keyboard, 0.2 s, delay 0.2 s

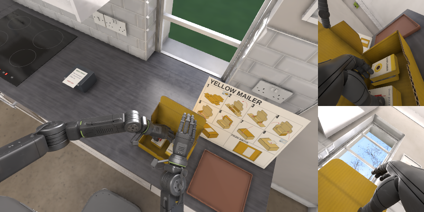R 121 601 261, 26 38 89, 10 -93 36, 81, tips 12 -10 103, 18 89 104, 4 90 105, -10 90 102, -23 87 86. L 64 786 264, 25 97 -2, -96 25 10, 50, tips 13 -8 104, 18 -70 105, 3 -71 105, -11 -71 102, -23 -73 91. Base. Camera 844, 5 87 49, 100 -5 0

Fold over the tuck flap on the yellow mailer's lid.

R> d1 f17 w4 i1 L> z7
